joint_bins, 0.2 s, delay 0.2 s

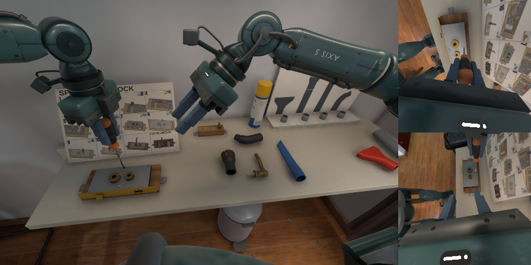R joints 95 50 -78 115 -62 63 -26, 398 -53 224, 0 69 -72, 100 0 0, 43. L joints 119 29 -112 96 115 -81 123, 460 115 163, 0 0 -100, 89 -46 0, 25. Torso joints 251. Base. Head -14 41. Camera 110 -21 441, 73 -19 -66, -25 -97 0

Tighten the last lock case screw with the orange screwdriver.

128 128 128 128 128 128 128 99 119 130 140 128 121 120 55 0 128 128 128 128 128 128
